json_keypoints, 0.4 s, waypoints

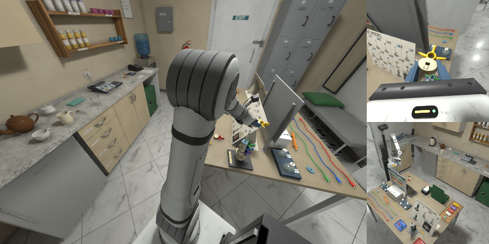R -19 -539 337, -55 -62 -56, -75 66 0, 41. Base. Head -52 39. Camera -24 82 743, 47 -61 -63, -79 -61 0
{"arm": {"points": [46.8, -464.4, 404.5, 4.0, -559.3, 337.4, -41.6, -519.0, 337.1]}, "base": [0.0, 0.0, 0.000], "head": [-0.910, 0.686]}

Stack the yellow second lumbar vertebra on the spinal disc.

{"arm": {"points": [52.8, -458.8, 322.8, 6.2, -550.4, 255.8, -32.0, -516.6, 255.6]}, "head": [-0.912, 0.687]}
